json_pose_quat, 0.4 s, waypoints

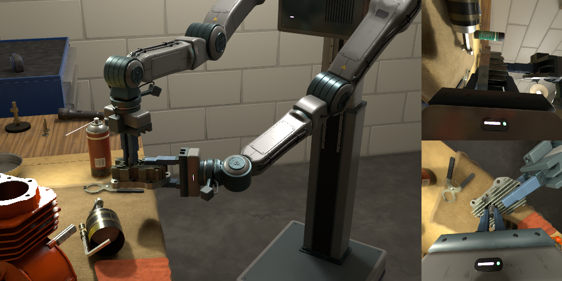R 813 -183 164, -1 0 -100, 8 100 0, 10. L 790 -143 124, 49 -87 -1, 0 -1 100, 46. Camera 1632 598 709, -76 -51 -41, -56 83 -1
{"right": {"position": [0.813, -0.183, 0.164], "rotation": [0.004, -0.039, -0.999, 0.000], "gripper": 0.010}, "left": {"position": [0.790, -0.143, 0.124], "rotation": [0.681, 0.686, 0.181, 0.180], "gripper": 0.046}}

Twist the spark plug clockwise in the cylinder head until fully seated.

{"right": {"position": [0.812, -0.183, 0.164], "rotation": [0.003, -0.556, -0.831, 0.000], "gripper": 0.000}, "left": {"position": [0.789, -0.143, 0.126], "rotation": [0.683, 0.684, 0.181, 0.181], "gripper": 0.036}}
